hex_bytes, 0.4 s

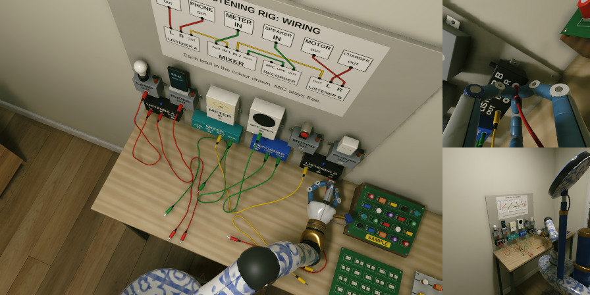R 374 1172 355, 37 6 93, -3 100 -6, 7, tips 0 -9 131, 11 6 131, -11 7 132. Base. Camera 1282, 1 93 38, 100 -1 0

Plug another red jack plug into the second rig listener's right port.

8047F28C8800800800FFF8007EF81A81380E8257F280B8127FB8017FE
